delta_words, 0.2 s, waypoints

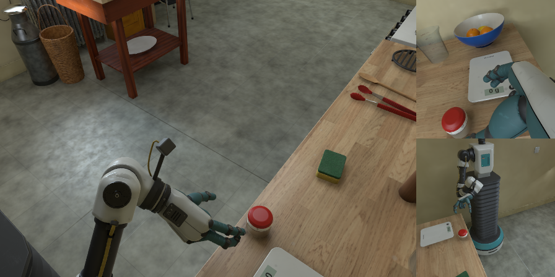R 33 576 335, 67 64 38, 50 -1 -87, 89, tips 15 -5 124, 24 99 125, 7 99 125, -10 40 66, -21 39 60. Camera 728, 0 72 70, 100 0 0

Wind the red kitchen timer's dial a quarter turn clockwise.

done
